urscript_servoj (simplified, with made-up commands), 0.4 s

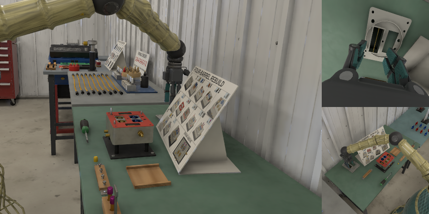R joints 113 6 47 68 -51 -66 42, 899 46 88, 0 -1 -100, 4 -100 1, 56. Torso joints 588. Base. Camera 447 -1247 413, 29 92 -26, 96 -28 6
servoj([1.9685, 0.0992, 0.8252, 1.1826, -0.8828, -1.1559, 0.7414])
rq_move(129)
set_torso([0.588])
set_base([0.000, 0.000, 0.0000])

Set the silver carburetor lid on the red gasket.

servoj([1.9107, 0.0621, 0.8257, 1.0878, -0.8837, -1.1655, 0.6659])
set_base([0.000, 0.000, -0.0001])
